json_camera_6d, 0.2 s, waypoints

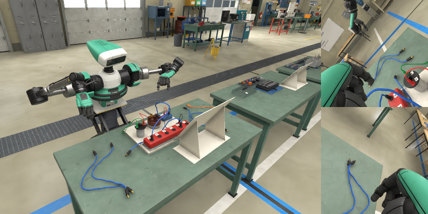R -385 53 1112, -2 88 48, 52 42 -74, 16, tips 15 25 124, 16 68 125, 6 44 74, -10 40 66, -21 39 60. L 21 -130 1430, -10 98 18, 76 -4 65, 50, tips 15 -3 124, 15 -93 126, 6 -43 74, -10 -40 66, -21 -40 59. Base. Camera 917, 4 -88 -48
{"right": {"position": [-0.385, 0.053, 1.112], "rotation": [0.853, -0.235, 0.467, 0.522, 0.422, -0.741], "gripper": 0.016, "thumb": [0.015, 0.025, 0.124], "index": [0.016, 0.068, 0.125], "middle": [0.006, 0.044, 0.074], "ring": [-0.010, 0.040, 0.066], "little": [-0.021, 0.039, 0.060]}, "left": {"position": [0.021, -0.130, 1.430], "rotation": [-0.645, -0.202, 0.737, 0.758, -0.041, 0.651], "gripper": 0.050, "thumb": [0.015, -0.003, 0.124], "index": [0.015, -0.093, 0.126], "middle": [0.006, -0.043, 0.074], "ring": [-0.010, -0.040, 0.066], "little": [-0.021, -0.040, 0.059]}, "base": [0.000, 0.000, 0.000]}

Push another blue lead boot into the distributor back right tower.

{"right": {"position": [-0.385, 0.053, 1.112], "rotation": [0.853, -0.234, 0.467, 0.522, 0.422, -0.741], "gripper": 0.015, "thumb": [0.015, 0.026, 0.124], "index": [0.015, 0.068, 0.125], "middle": [0.006, 0.044, 0.074], "ring": [-0.010, 0.040, 0.066], "little": [-0.021, 0.039, 0.060]}, "left": {"position": [-0.009, -0.123, 1.409], "rotation": [-0.660, -0.210, 0.722, 0.702, 0.171, 0.691], "gripper": 0.034, "thumb": [0.015, -0.017, 0.124], "index": [0.015, -0.082, 0.126], "middle": [0.006, -0.044, 0.074], "ring": [-0.010, -0.040, 0.066], "little": [-0.021, -0.040, 0.059]}, "base": [0.000, 0.000, 0.000]}
